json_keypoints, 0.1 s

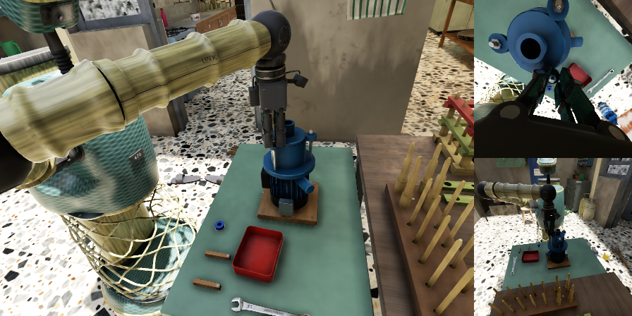R 696 24 266, 0 0 -100, 47 -89 0, 18. Camera 891 -493 597, -42 71 -57, 89 43 -13
{"arm": {"points": [696.2, 24.5, 386.3, 687.2, 41.2, 266.3, 704.9, 7.6, 266.3]}}

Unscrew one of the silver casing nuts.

{"arm": {"points": [695.5, 25.2, 386.1, 690.6, 43.6, 266.1, 700.0, 6.7, 266.1]}}
